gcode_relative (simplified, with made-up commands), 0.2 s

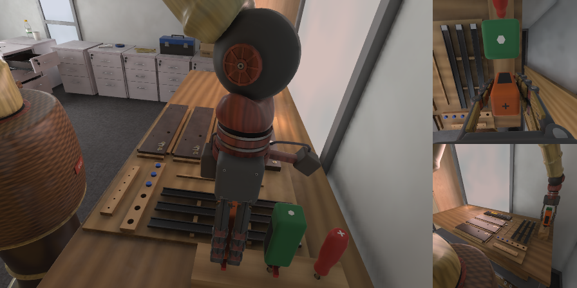R 572 -394 158, -1 -1 -100, -28 -96 1, 55. Base. Camera 494 -615 487, 18 81 -55, 98 -17 6

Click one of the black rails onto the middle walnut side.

G91 G1 X0.0 Y0.0 Z0.0 A0.0 B0.0 C0.0 S60.3
